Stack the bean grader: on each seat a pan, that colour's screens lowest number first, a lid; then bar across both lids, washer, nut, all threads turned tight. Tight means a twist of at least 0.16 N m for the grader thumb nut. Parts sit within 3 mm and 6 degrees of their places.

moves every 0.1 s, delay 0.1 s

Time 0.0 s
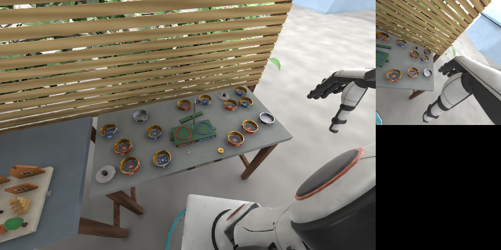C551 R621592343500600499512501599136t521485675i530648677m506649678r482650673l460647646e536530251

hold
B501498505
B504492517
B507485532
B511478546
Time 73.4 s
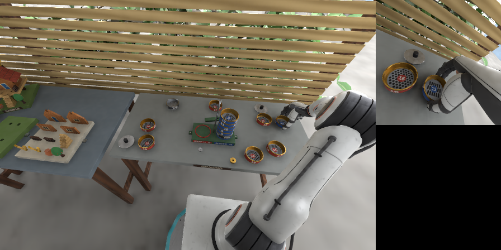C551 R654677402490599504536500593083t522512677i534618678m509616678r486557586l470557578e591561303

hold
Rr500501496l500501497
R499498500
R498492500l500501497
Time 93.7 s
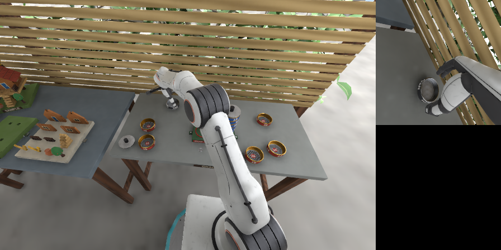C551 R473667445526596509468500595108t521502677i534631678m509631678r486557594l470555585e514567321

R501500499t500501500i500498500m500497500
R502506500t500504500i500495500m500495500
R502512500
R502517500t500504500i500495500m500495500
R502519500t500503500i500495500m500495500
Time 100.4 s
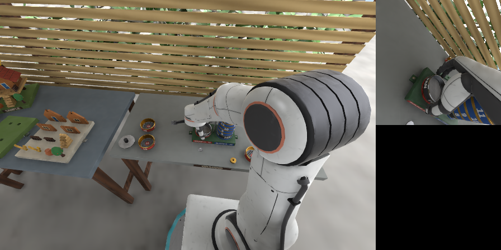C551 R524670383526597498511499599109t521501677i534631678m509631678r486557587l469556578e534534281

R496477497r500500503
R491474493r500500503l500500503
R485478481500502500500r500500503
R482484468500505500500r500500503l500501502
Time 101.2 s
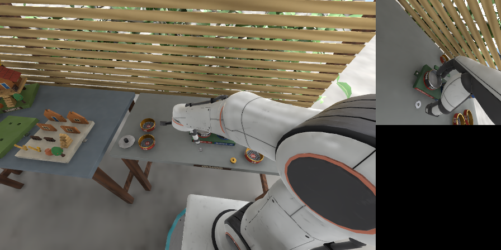C551 R518656364525597497524497597108t521502677i534631678m509631678r486557594l469555584e540530262

R529501461498519500500
R534501469498519500500
R540501477498520500500
R544501482498520499500
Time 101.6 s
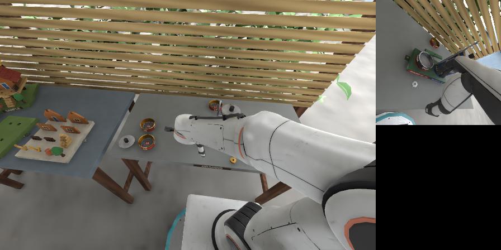C551 R529656347523597490549498587108t521502677i534631678m509631678r486557594l469555584e546530252

R550501489498519499500
R554502497498516499500
R556503503499511498500
R557505508499506498500
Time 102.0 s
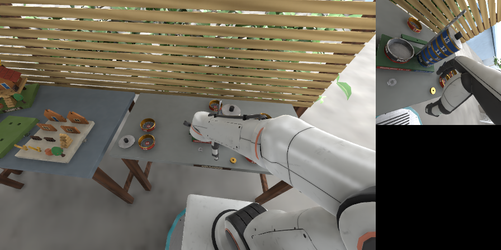C551 R549656341518597482571500571108t521502677i534631678m509631678r486557594l469555584e546530249

R556505510
R557506510
R557506510501498497500
R556506509501497497500
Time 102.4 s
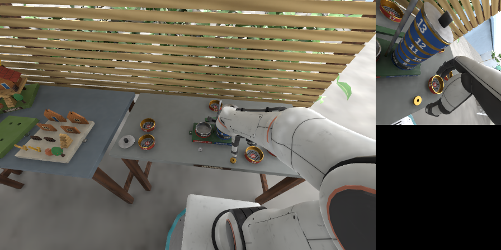C551 R573659345516596479574502567108t521502677i534631678m509631678r486557594l469555584e544530252

R556507509501496498500
R557507509501496498500
R556507509501496498500
R554507509501496498500
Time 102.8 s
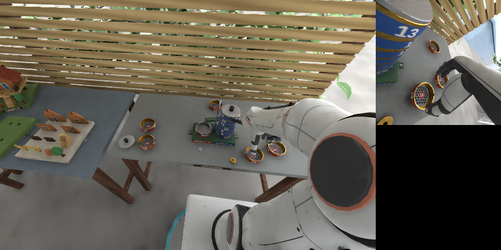C551 R597662349518596480571502571108t521502677i534631678m509631678r486557594l469555584e545530261

R550507507501497498500
R543506506501497498500
R530504504
R520502502501498498500
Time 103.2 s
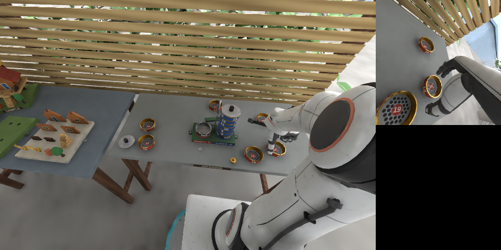C551 R617666353519596481567502574108t521502677i534631678m509631678r486557594l469555584e551531270

R510500501
hold
hold
hold
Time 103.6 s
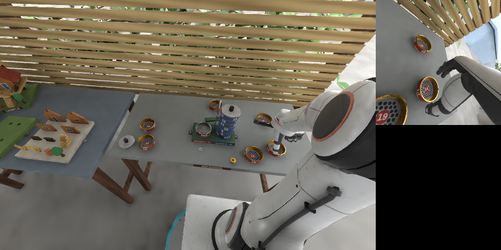C551 R623667354520596481565501576108t521502677i534631678m509631678r486557594l469555584e554532273

hold
hold
R499500500
hold
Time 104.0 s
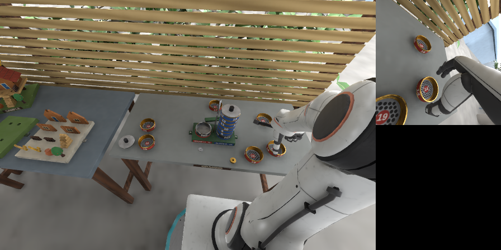C551 R623666354521596482565500576108t521502677i534631678m509631678r486557594l469555584e553532273

R499500500
hold
hold
R500506500t500502500i500499500m500498500
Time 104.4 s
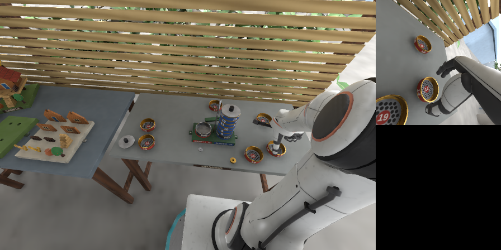C551 R623667354521596482565500576108t521502677i534631678m509631678r486557594l469555584e553532273

R501514500t500505500i500496500m500495500
R501519500t500505500
R500520500t500505500i500496500m500495500
R500516500t500505500i500496500m500495500
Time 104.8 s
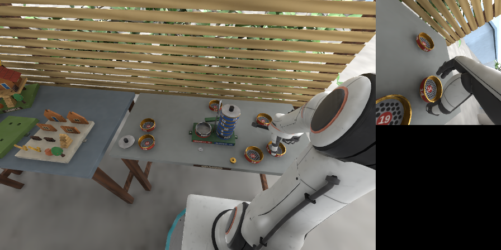C551 R623673354521596481566501576099t521506677i534628678m509627678r486557594l469555584e556533277

R500510500t500505500i500496500m500495500
R500505500t500504500i500496500m500495500
Rt500499500i500496500m500495500
Rt500499500i500496500m500495500
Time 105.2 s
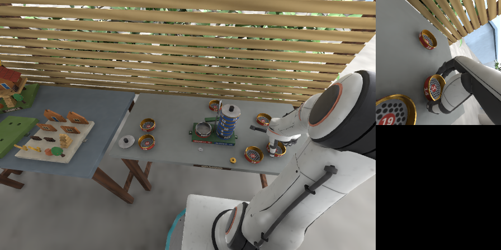C551 R623678354521596481565501576089t521511677i534623678m509621678r486557594l469555584e558534281

Ri500496500m501500500
Ri500496500
Ri500495500m500502500
Rt500501500i499500500m500499500
Rt500512500i499496500m500494499r500500498l501500499
Rt501523499i499492499m500489498r500500496l501501496
Rt502530498i499487499m499487498r500500496
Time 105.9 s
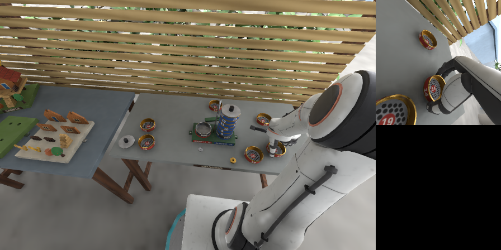C551 R623677355521596482565500576087t521510677i533618678m509619678r486557593l470555584e558534281

Ri499486499m499487498r500500496l501501496
Rt502529497i499484499m500485498r500500496l501501497
Rt501529497r500500496l501501497
R499498499r500501496l500501497
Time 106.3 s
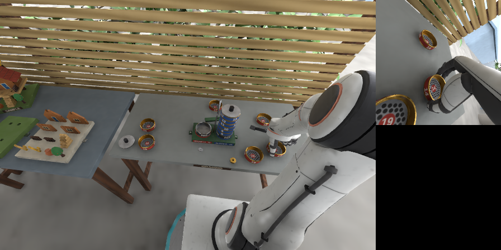C551 R623677355521596482565500576084t521512677i533617678m509618678r486557588l470557579e558534281

R499492499r500501496l500501497
R498485499
R489476498500501500500r499501496l500501497
R476472495
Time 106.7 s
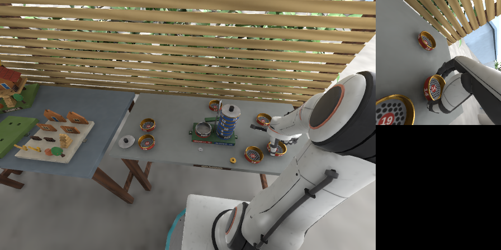C551 R623674354521596482565500576083t521512677i534617678m509618678r486558583l470558575e557533278

R463474493500502500500
R454480491500502500500t502529497r500502498l500501499
R448485490499502501500
R447488489499502501500
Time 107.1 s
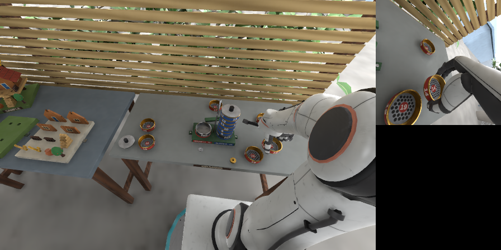C551 R608663352521596482567499574083t521512677i534617678m509618678r486559580l469559573e547530265

R446489489499503501500
R447490490
R447491490499502502500
R447492490
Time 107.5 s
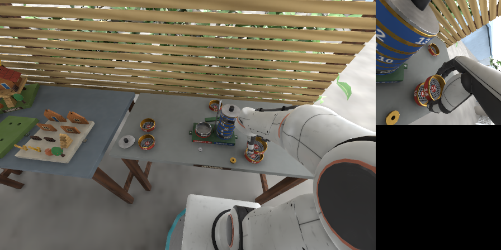C551 R585658348522596482570498572083t521512677i534617678m509618678r486560580l469560572e543530253

R447491490
R446492490498499502500
R447493490498495502500
R446494492498492502500
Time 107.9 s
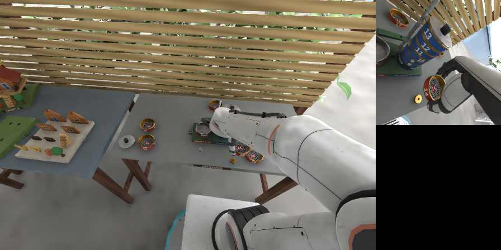C551 R562654344521596482570498571083t521512677i534617678m509617678r486560580l469560572e545530247

R447495497498488502500
R446496504498485502500
R451497515499483502500
R457497525499481502500
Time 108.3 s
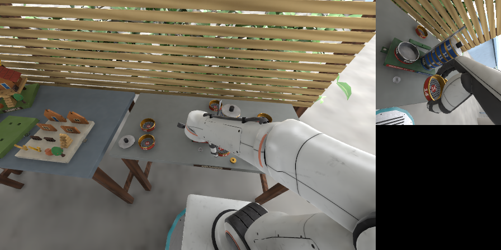C551 R539652343525596485557498582083t521512677i534617678m509617678r486560580l469560572e548530247

R462497534499481502500
R467496540500482502500
R474497545500483502500
R482498549501484502500
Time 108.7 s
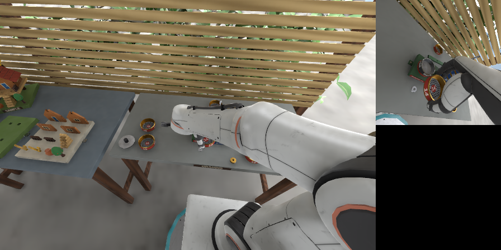C551 R522651357527596491532500595083t521512677i534617678m509617678r486560580l469560572e543529256

R495502548501487501500
R507505542501490501500
R515512531
R519517519
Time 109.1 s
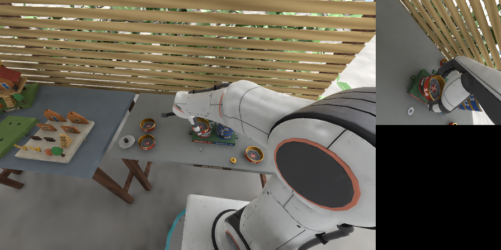C551 R518652377528596494513502599083t521512677i534617678m509617678r486560580l469560572e538531268

R514517509
R506513503
R502507500
R501501499
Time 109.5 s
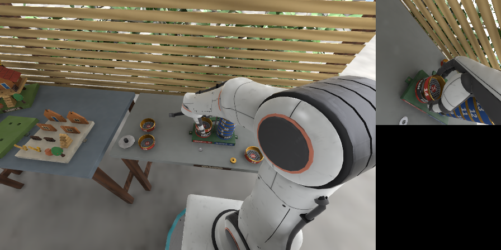C551 R523659382527596495512501599083t521512677i534617678m509617678r486560580l469560572e536532275

hold
R501499499501500500500
hold
hold
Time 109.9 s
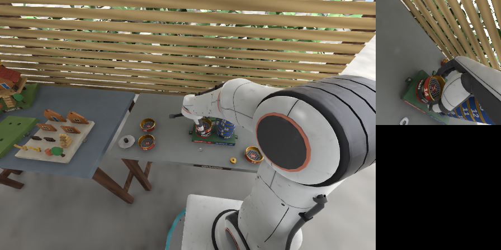C551 R523660382527596496512500599083t521512677i534617678m509617678r486560580l469560572e536532275

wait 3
R501498499
hold
R501499499
hold
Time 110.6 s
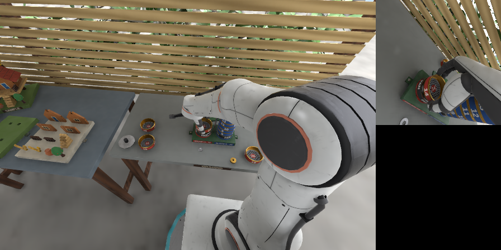C551 R523660382527596497512500599083t521512677i534617678m509617678r486560580l469560572e536532275

hold
R501504500t503529497i499485499m499485498r499501499
R502509500
R502510500
R501507500
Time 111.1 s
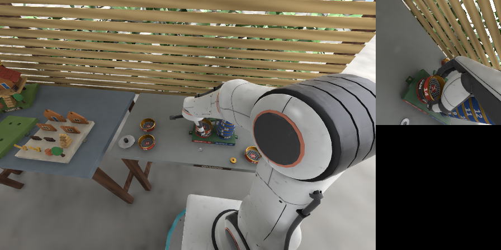C551 R524662382527596497512500599083t522512677i534617678m509617678r485561579l469560572e536532276

R500503499
hold
R501501499
hold
Rt501522498i499489499m499489498
Rt500508500i500496500m500496500
Rt500499500i500501500m500501500
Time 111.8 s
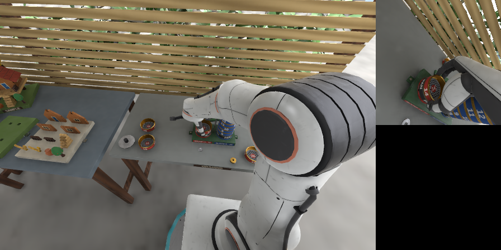C551 R524663382527596497512500599084t522512677i534617678m509617678r485561579l469560572e535533277

Ri500502500
R501500499t501499500i500502500m500502500
Rt501498500i500502500m500502500
Rt500495500i500507500m500507500r500499502l500499502
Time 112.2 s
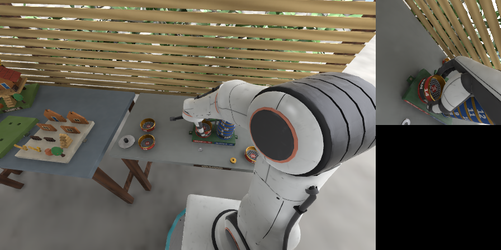C551 R524664382527596497512500599088t522510677i534619678m509619678r485561579l469560572e535533277

Rt500490500i500512500m500512500l500500504
R501495499t500493500i500510500r500497509l500498505
R501489499t500497500r500498506l501497508
R498481499l501498505
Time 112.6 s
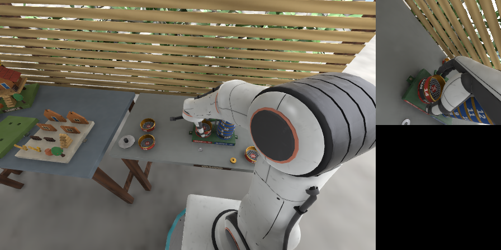C551 R524663382527596497512500599107t522501677i534630678m509630678r485559583l468559576e536532277

R493477498500501500500r500500503
R482479495500503500500l501500502
R466488492499506500500r500500503l501500502
R454496490499508500500r500500503l501500502
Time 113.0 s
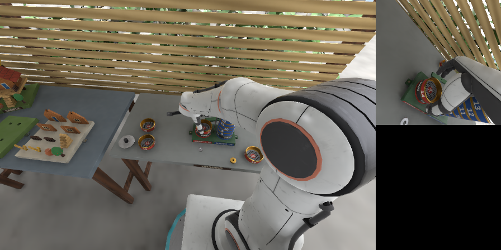C551 R520655382527596497514500599108t522501677i534631678m509631678r486558589l469557581e536531272

R449504488499509500500r500500503l501499502
R448507488500510500500r500500503
R447510488500510500500
R447511488499509501500r500500501
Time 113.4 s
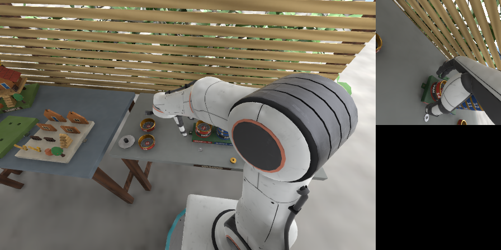C551 R499655377527596493527499596108t522502677i534631678m509632678r486558593l470556584e528534278

R449511488499509501500
R449510488499509501500
R447511488499509501500
R448511489499509501500
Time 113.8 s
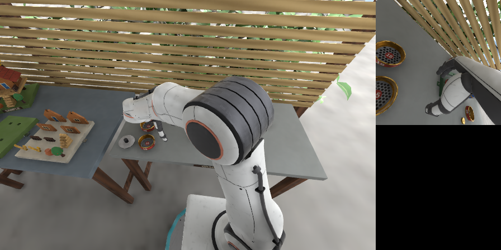C551 R475660372526596489541499591108t522502677i534631678m509632678r486557593l470555584e513540285

R449511489499509501500
R452510489500509501500
R458508490500507501500
R468506492499506501500
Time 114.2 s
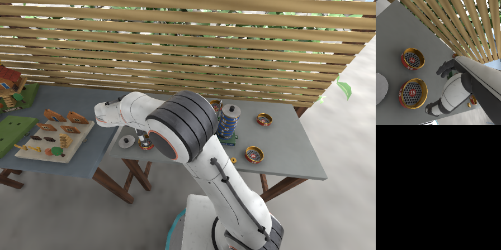C551 R453664367524596486554499584108t522502677i534631678m509632678r486557593l470555584e497551290

R480504495499504501500
R490502498
R497500499
hold
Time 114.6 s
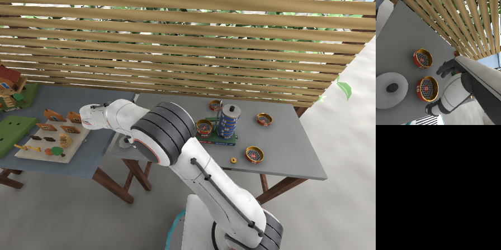C551 R443667364523596484559500581108t522502677i534631678m509632678r486557593l470555584e490558292

hold
R501505501t500502500i500499500m500498500
R500513502t500504500i500496500m500496500
R500519502t500504500m500496500
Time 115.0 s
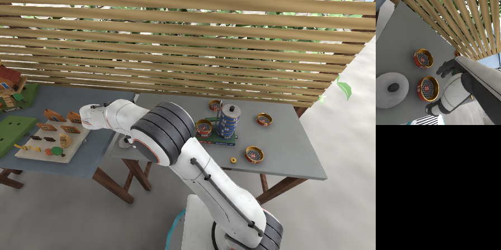C551 R442668364522596484559500581108t522502677i534631678m509631678r486557593l470555584e490558293

R500519501t500504500i500496500m500495500
R501515500t500504500i500496500m500495500
R501510500t499504500i500496500m500495500
R501505500t499504500i500496500m500495500
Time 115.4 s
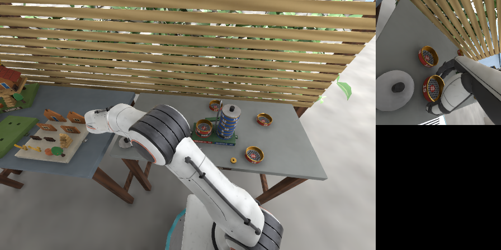C551 R442676365523596483559500581097t522507677i534626678m509625678r486557593l470555584e488562294

Rt500504500i500496500m500495500
Rt500504500i500496500m500495500
Rt500504500i500496500m500500499
Rt500499500i500496500
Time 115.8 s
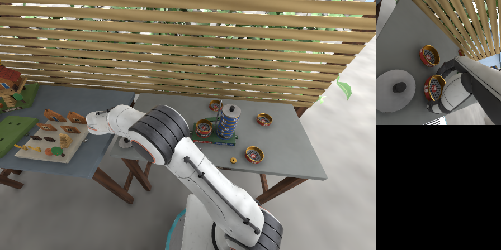C551 R442677365522596484559500581087t521511677i534620678m509620678r486557593l470555584e487563295

Ri500496500
Rt500506500i499498500m500496500
Rt501519499i499494499m500491499r500500496l500501497
Rt502529497i499489499m500487498l501500496
Rt501529497i499487499m500487498r500500496l501501496
